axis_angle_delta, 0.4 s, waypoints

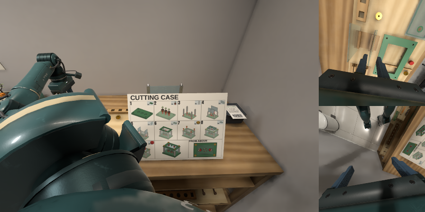R 329 -125 383, 0 0 -100, 0 100 0, 110. L 26 767 160, 1 0 -100, -58 -82 0, 26. Base. Head 53 38. Camera 82 69 537, 47 62 -62, 80 -61 0

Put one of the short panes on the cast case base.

right position: 0.0 0.0 0.0
left position: 0.2 -0.2 -4.5; rotation: 0.11 0.24 -0.97 0.6
base: 0.0 0.0 0.0
